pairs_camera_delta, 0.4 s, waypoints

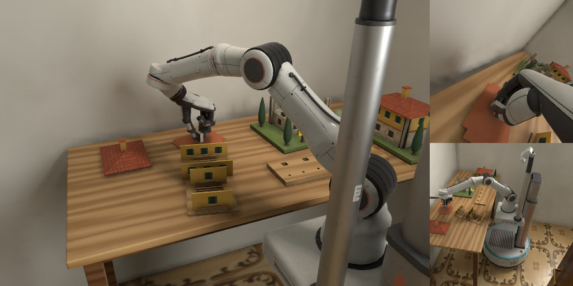R -63 -40 1350, 6 87 48, 81 -32 49, 11, tips 21 50 177, 34 82 178, 9 82 179, -14 57 94, -30 56 85. Base. Camera 621, -3 -89 -46

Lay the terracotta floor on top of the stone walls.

position x=+0 y=-3 z=-2 grip=-11 thumb thumb_x=+2 thumb_y=+21 thumb_z=-7 index index_x=-1 index_y=-7 index_z=-3 middle middle_x=-1 middle_y=-8 middle_z=-4 ring ring_x=+0 ring_y=+0 ring_z=-5 little little_x=+1 little_y=+1 little_z=-5 | base forward=+0 left=+0 turn_left=+0.0
